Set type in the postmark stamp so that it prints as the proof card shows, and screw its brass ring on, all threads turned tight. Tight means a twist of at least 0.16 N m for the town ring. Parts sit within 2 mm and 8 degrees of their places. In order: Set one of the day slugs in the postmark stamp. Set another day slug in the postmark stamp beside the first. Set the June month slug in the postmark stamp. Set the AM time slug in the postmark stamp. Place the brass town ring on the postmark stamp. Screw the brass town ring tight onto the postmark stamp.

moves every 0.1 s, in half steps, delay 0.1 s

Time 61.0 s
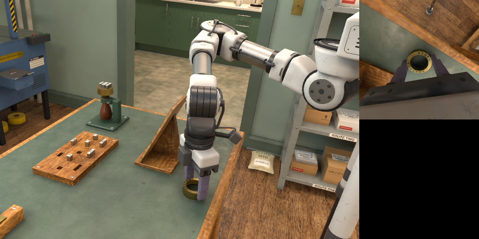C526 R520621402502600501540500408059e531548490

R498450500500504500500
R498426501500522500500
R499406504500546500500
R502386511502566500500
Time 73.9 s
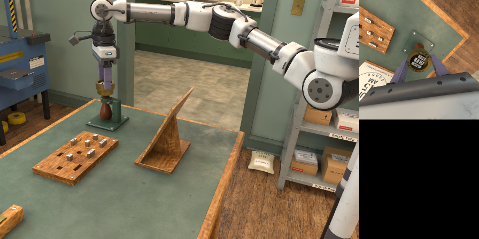C526 R449589487499600501456499590058e539537494

R502502499
R504500499
R504502499498502500500
R502504500
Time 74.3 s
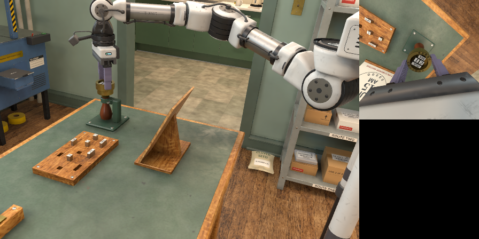C526 R449589487499600501456499590058e539536495

R503506507
R502506509
R504506511
R505506512
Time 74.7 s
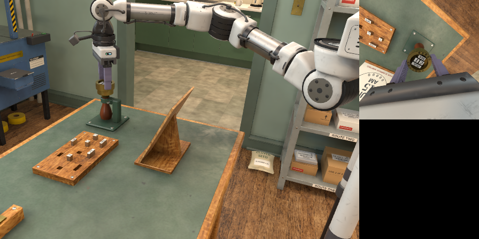C526 R449589487499600500456499590058e539536495

R505508514
R507508516
R505508514
R504508511502502499500
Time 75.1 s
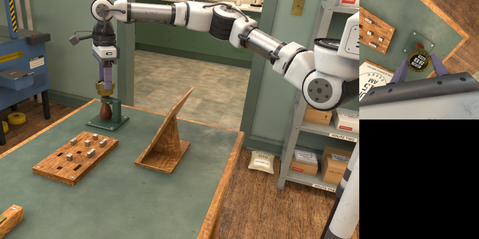C526 R449589487498600500456499590058e539537495

R503508507
R501508504
R499504504
R498502501
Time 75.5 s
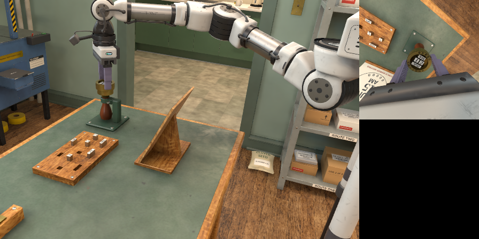C526 R449589487499600500457499590058e539537495

R498502500
hold
R499504498
R499506498
R493506494
R491506496
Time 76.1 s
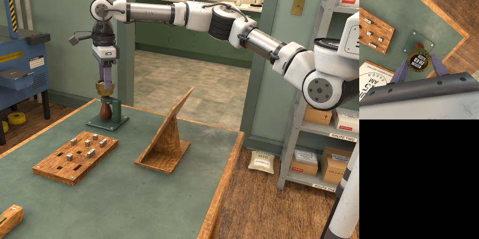C526 R449589487499600501457499590058e538537494

R493508496
hold
R495506497
R497502497
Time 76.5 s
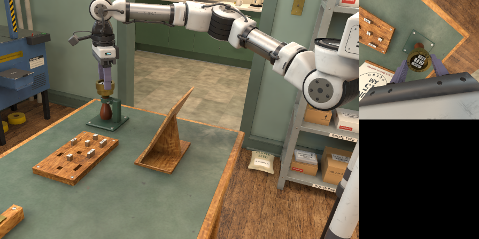C526 R449589487500600501457499590058e538537494

R500500498
R502500499
R502502499
R504504501501502502500
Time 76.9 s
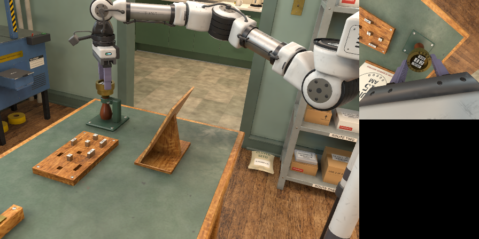C526 R449589487499600501457499590058e539536494

R502506499
R504506499
hold
R508506500
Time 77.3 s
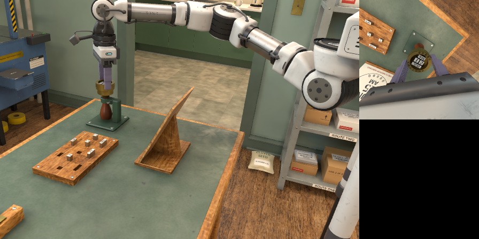C526 R449589487498600500458499591058e540536495

hold
R511506498
R509504498
R504502499
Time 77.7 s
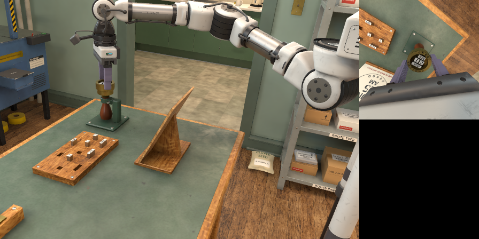C526 R449589487497600500458499591058e540536496

R500500500
R496500501
R493502503
R493504503
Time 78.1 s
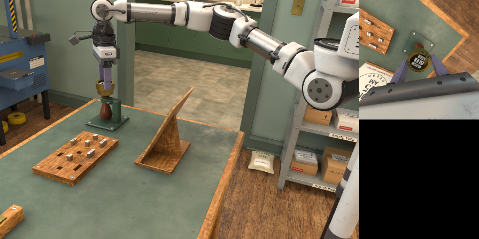C526 R449589487499600501458499591058e539536495

R493506503
R496506501500502502500
R498508501
R500506500
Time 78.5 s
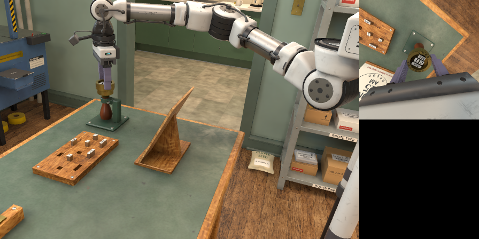C526 R449589487499600501458499591058e539536495

R500504500
R502500499
hold
R502502499
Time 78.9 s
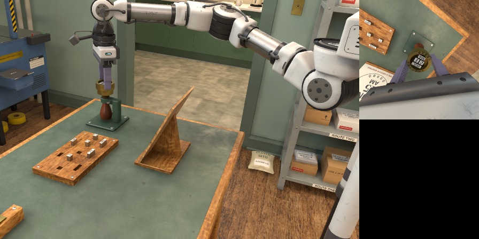C526 R449589487498600501459499591058e539536495

R502504499
R502506499
R503506497
R503506495
R504506493
R504506491
hold
R502506490500500498500
R500502492
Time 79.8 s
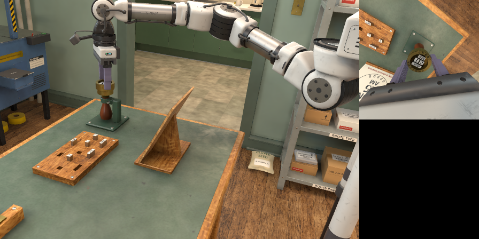C526 R449589487498600501459499591058e540536495

R497500495
R495500497
R494502501
R494504501
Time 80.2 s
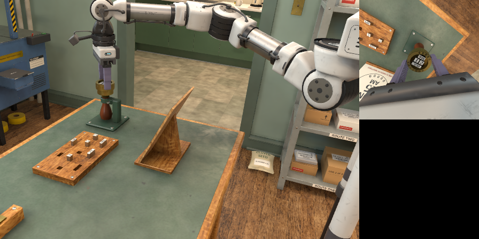C526 R449589487499600501459499591058e539536494

R495506503
R496506501500502502500
R500506502
hold
R498508500
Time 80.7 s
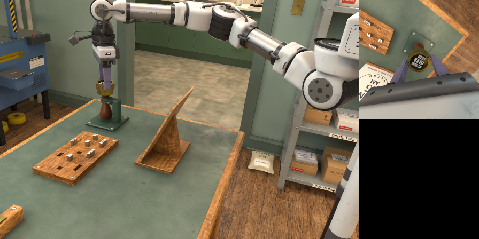C526 R449589487499600501460499591058e539536494

R496508501
R494506501
hold
R491508502
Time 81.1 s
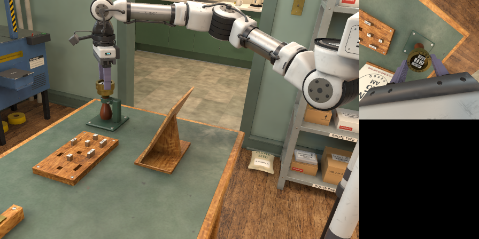C526 R449589487499600501460499592058e539537494

R489508504
hold
R491506504
R497506503
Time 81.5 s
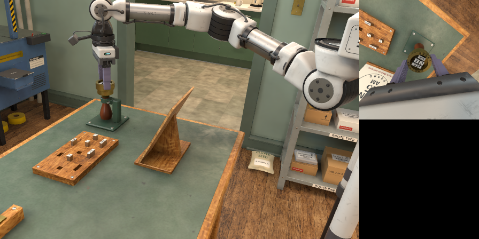C526 R448589487499600501460499591058e538537494

R501508504
R503508503
R504508501
R504506499
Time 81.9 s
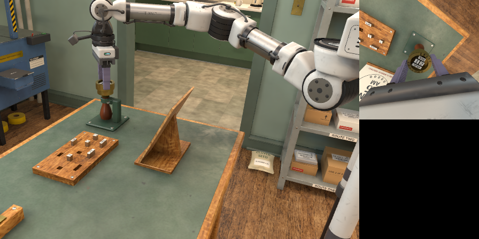C526 R448589487498600500460499591058e539536495

hold
R502508500
R502506500
R504506501
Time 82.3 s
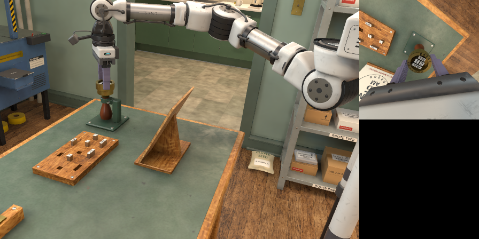C526 R448589487498600500460499592058e539537495

R506506501
R506508501502504499500
R506508501502506499500
R506506501502502499500
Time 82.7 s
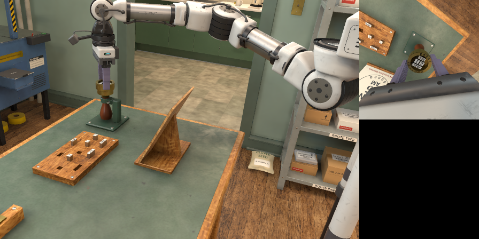C526 R448589487498600500461499592058e539536495

R506506501502496499500
R505504503502494499500
R501500502
R499500504502500499500
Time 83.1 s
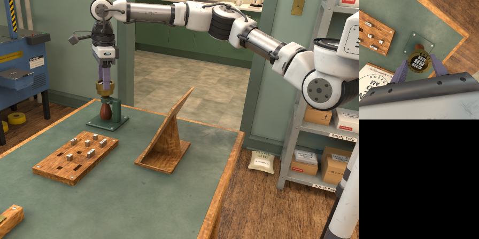C526 R448589487498600500459499591058e539536495

R497500503
R495504503502502500500
hold
R495506503
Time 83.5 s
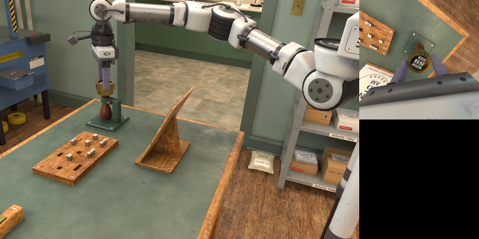C526 R448589487499600501460499592058e538537494

hold
R498508501
hold
R497506503502498500500
R495506503502502500500
R498508501502506500500
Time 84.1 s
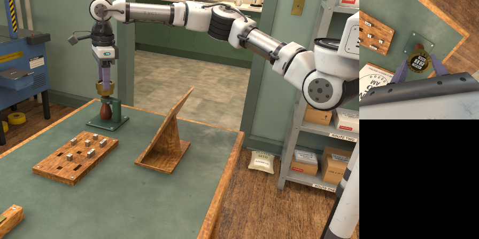C526 R448589487499600501459499591058e538537494

hold
R496506501
R496506501502496500500
R498508500502494500500
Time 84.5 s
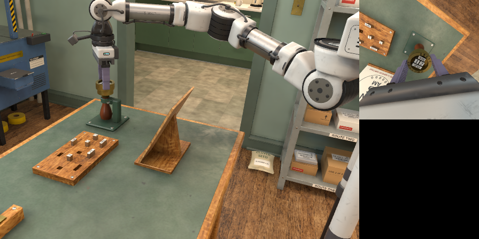C526 R448589487499600501461499592058e538537494

hold
R496506501502504500500
R494506501501508502500
R496508499501504502500
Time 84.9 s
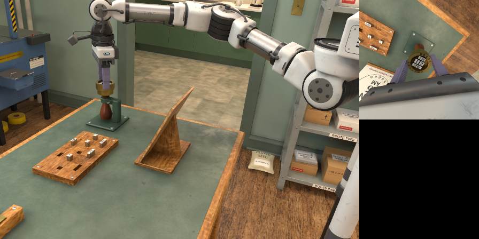C526 R448589487499600501461499592058e538537494

hold
R496508499502498500500
hold
hold
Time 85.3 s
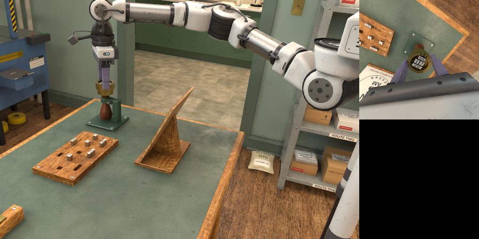C526 R448589487499600501462499593058e538537494

R498504500500494500500
R496506499500488500500
R496504499500488500500
R496502499
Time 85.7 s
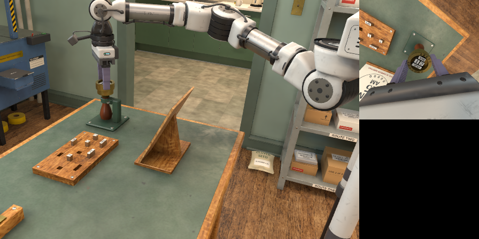C526 R448589487499600501458499591058e538537494

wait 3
R496500499
R496498499
R496496499500492502500
R496496499500482502500
R497496497499478504500
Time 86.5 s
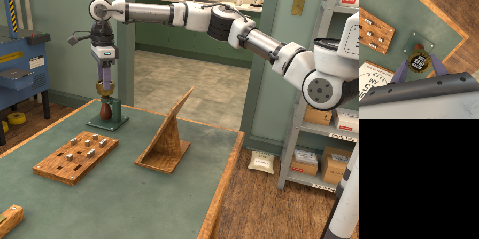C526 R448589487499600501454499589058e538537494

R497496497499478504500
hold
R498496500500494502500
hold
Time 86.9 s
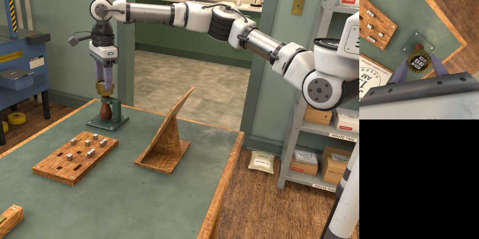C526 R448589487498600500444499583058e539537495

R498498500
hold
R498502500
R498506500
R498510500
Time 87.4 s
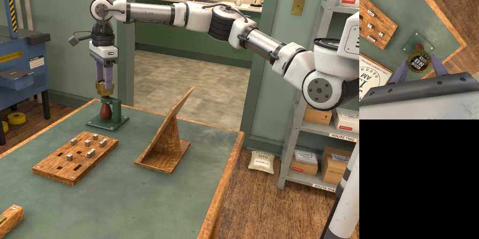C526 R448589487498600500443499582058e539537495

R498514500
R498516500
R498500500
hold
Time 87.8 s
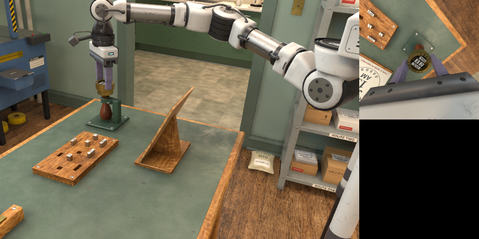C526 R448589487498600500443499582058e539537495

hold
hold
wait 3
R496502499500500500511
hold
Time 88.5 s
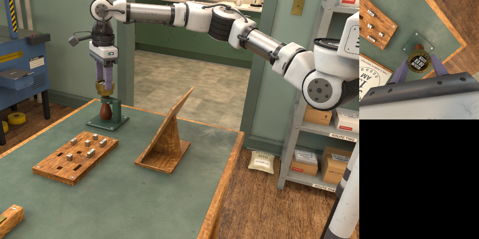C526 R448589487498600500443499582058e539537495

hold
hold
R500500500
R502500500
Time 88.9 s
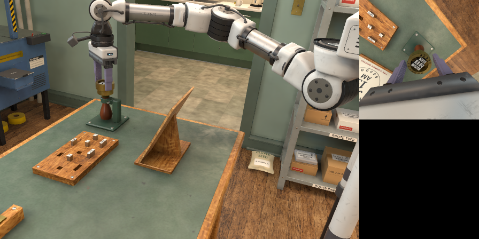C526 R447590486498600500443499582069e538537494

R502502500
R501504502
R503504503
hold
